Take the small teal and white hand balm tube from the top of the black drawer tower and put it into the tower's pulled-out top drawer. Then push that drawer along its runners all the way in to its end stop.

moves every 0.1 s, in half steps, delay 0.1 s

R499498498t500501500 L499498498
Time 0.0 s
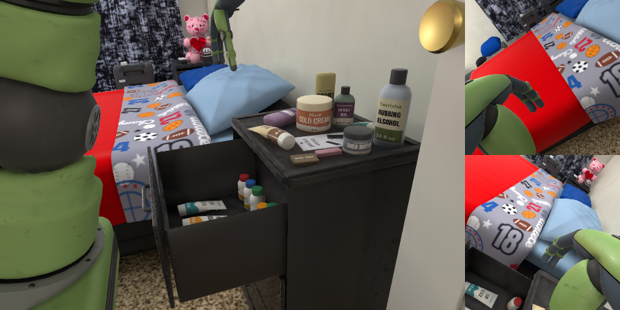C525 R493525438500600500472500596118t515472641i523610644m506610644e485428331 L379514426500600500528500404118t515527641i523390644m506390644e335425325

R505498497500502500500t500506502i500494500m500494500
R515498499500508500500t500511502i500488500m500488500
R538496500500518500500t500511504i500488500m500488500
R564496500497528499500t500512501i500488500m500488500 L498498496
R587496500497538499500t500509499i500488500m500488500
R605496501497546499500t500505498i500488500m500488500
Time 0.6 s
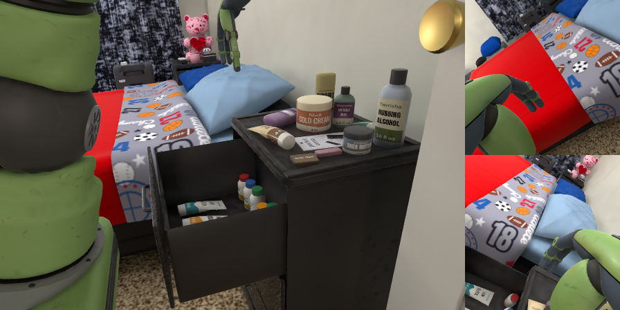C525 R500525438500600499482501598090t515489645i523593644m506594644e485428332 L379513426500600500528500404118t515527641i523390644m506390644e335425325

R612496502497550499500t500505500i500488500m500488500
R617496504497552499500t500506501i500488500m500488500
R617498504497552499500i500488500m500488500
R619500503496552497500t500507499i500488500m500488500
R621502502496552497500t500507501i500495500m500494500
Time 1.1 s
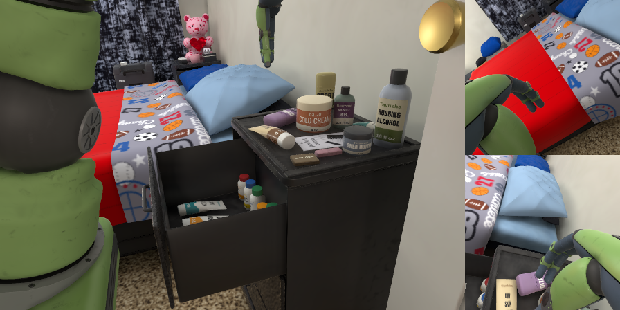C525 R525525439499600497520504598060t515497644i523571644m506572644e484428338 L379513426500600500528500404118t515527641i523390644m506390644e335425325

R623506501496552497500t500510502i500495500m500495500
R625512502497552499500t500512502m500496500
R627518501497552499500t500511501i500497500m500497500
R631524501496552497500t500502500m500499500
R635528499496552497500t500505501i499494499m500497499
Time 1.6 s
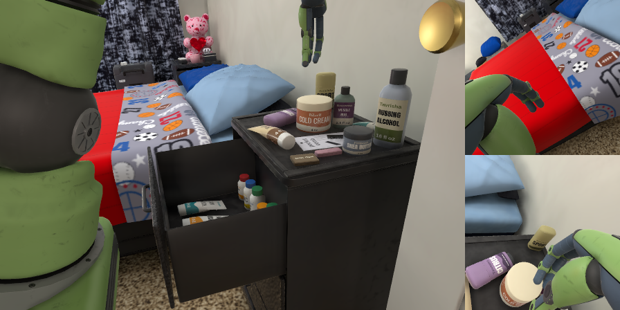C525 R548527440497600495551506586040t515511647i523566644m506566644e486432352 L379513426500600500528500404118t515527641i523390644m506390644e335425325

R636532501496550497500t499502500i500499500m500499500
R638534500496550497500t500504500i500501500m500501500
R635540499496552497500t500503499
R628546498496552497500t500506501i500497499m500498500
R608556499498550496500t500513501i499491497m500495498
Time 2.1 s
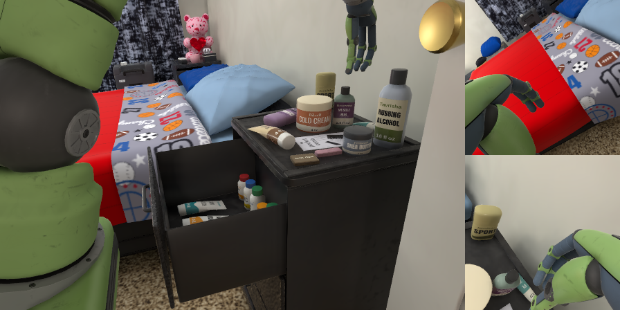C525 R578536440496600492580508559034t515516647i523565643m506566644e492443372 L379513426500600500528500404118t515527641i523390644m506390644e335425325

R583568498499546498500t500499500i500501500m500501500
R554568496499538498500m500503501
R529558495499530498500m500503501
R513538496499518498500
R504518498499510498500
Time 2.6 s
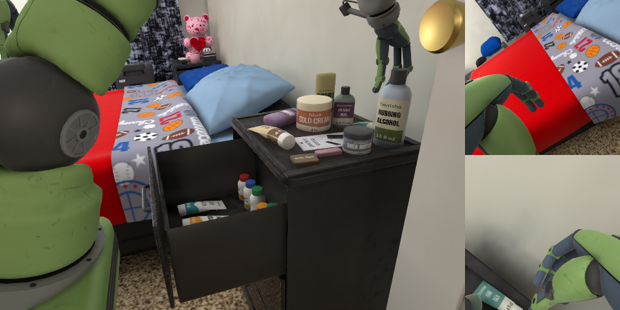C525 R590547440494600493592508538035t515516647i523565643m506566644e495454386 L379513426500600500528500404118t515527641i523390644m506390644e335425325

R501506497
hold
hold
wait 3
R496494497
R496494495
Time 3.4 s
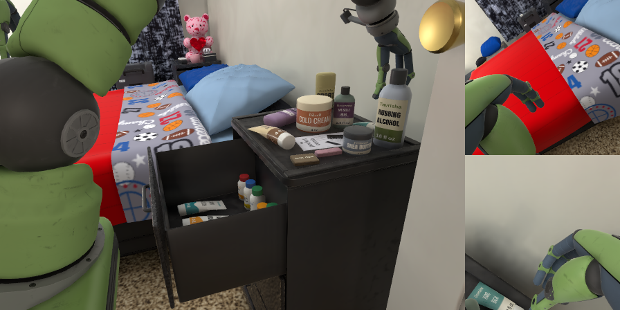C525 R590549440494600492593508535035t515516647i523565643m506566644e495455387 L379513426500600500528500404118t515527641i523390644m506390644e335425325

hold
hold
hold
R497508499
R495522498
R491550500
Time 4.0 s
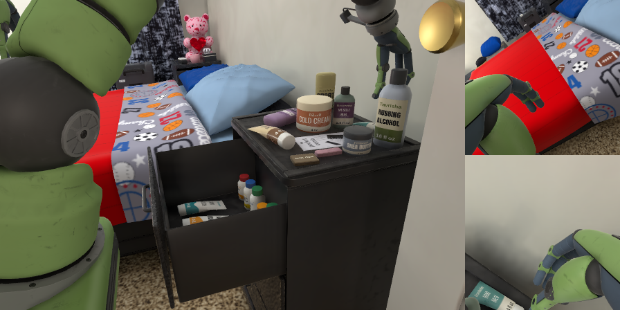C525 R590550440495600492593508535035t515516647i523565643m506566644e494455387 L379513426500600500528500404118t515527641i523390644m506390644e335425325

R489574501
R489588501
R491590500
R495574498500502500500
R495554498500506500500
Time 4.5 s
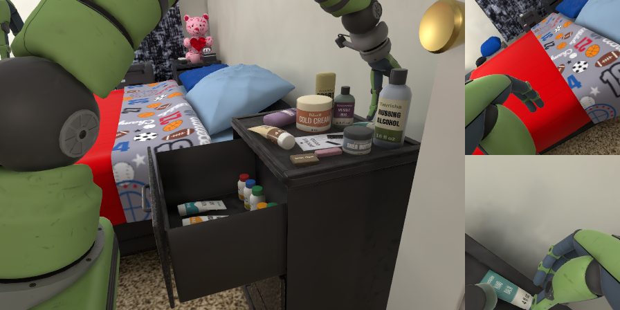C525 R588568440494600492594508534035t515516647i523565643m506566644e496461392 L379513426500600500528500404118t515527641i523390644m506390644e335425325

R491530495500516500500
R486514494502524499500
R481504493502532499500
R479504493500532500500t500502500i500498501m500497500
R481508493500528500500t500505500i500496501m500495500
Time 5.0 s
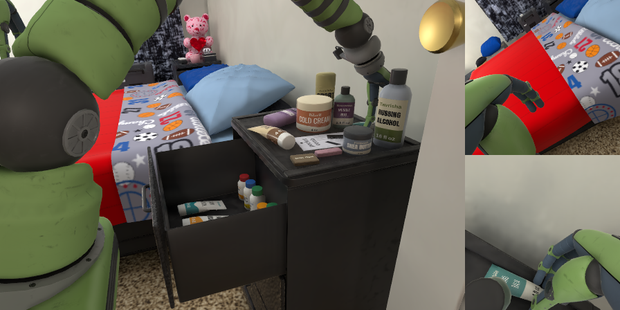C525 R585571439493600494598508518033t515517647i523564644m506564644e492464398 L379513426500600500528500404118t515527641i523390644m506390644e335425325

R487510495498520501500m500495500
R492506497500512500500t500505500i500495500m500495500
R496502497t500504500i500495500m500495500
Rt500504500i500495500m500495500
Rt500501500i500499500m500500499
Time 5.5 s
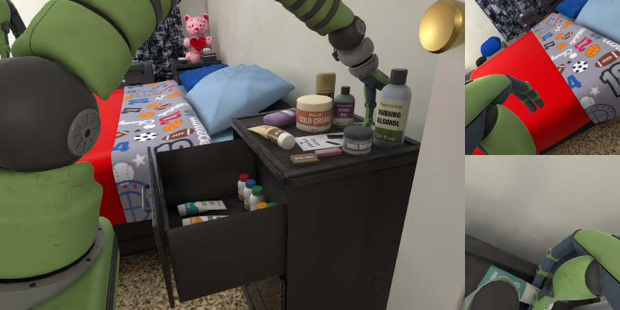C525 R584572439493600495599507511022t515521647i523558644m506558644e489466401 L379513426500600500528500404118t515527641i523390644m506390644e335425325

Rt500505500i500498499m500500499
Rt500508500i499497498m500499499
hold
Rt501507500i499495498m500497499
R499492498i500495499
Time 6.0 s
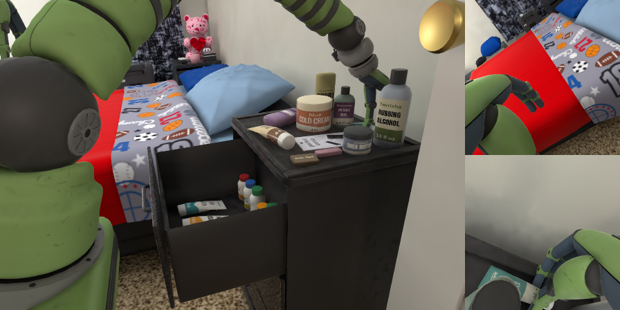C525 R584572439493600495599508511021t515523647i523558643m506559643e488466401 L379513426500600500528500404118t515527641i523390644m506390644e335425325

R500480500
R504452503
R508418507
R507386510
R502366513500496500500
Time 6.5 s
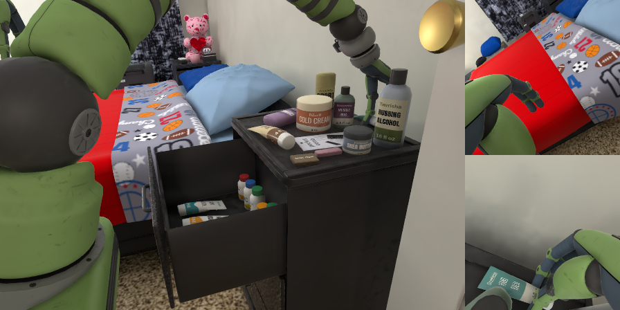C525 R585559441493600494599508511020t515523647i523558644m506558643e488462398 L379513426500600500528500404118t515527641i523390644m506390644e335425325

R479362512500488500500
R447372510500476500500
R409402510500466500500
R379440507499458498500
R360478505497452499500
